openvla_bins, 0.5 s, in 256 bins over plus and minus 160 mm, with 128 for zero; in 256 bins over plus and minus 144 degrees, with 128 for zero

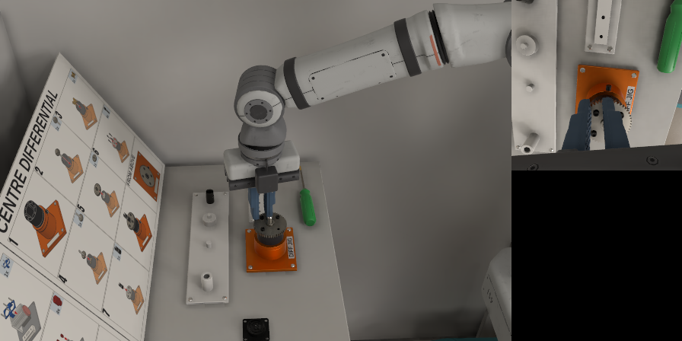R 10 65 1020, 1 76 65, 98 -15 16, 12. Base. Camera 794, -2 -76 -65

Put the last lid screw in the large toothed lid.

127 111 117 128 127 127 27 128 128 128
